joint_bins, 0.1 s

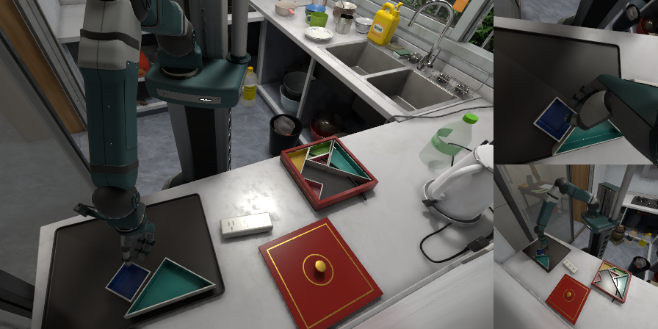R joints -5 51 93 36 -159, 613 26 847, 58 -16 -80, -77 21 -60, 17, tips 15 31 124, 21 63 126, 4 63 125. Torso joints 680. Base. Camera 809 308 1494, -65 -6 -76, -15 99 5

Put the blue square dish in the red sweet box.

128 129 128 127 128 44 128 128 128 128 128 128 128 128 128 128 128 128 128
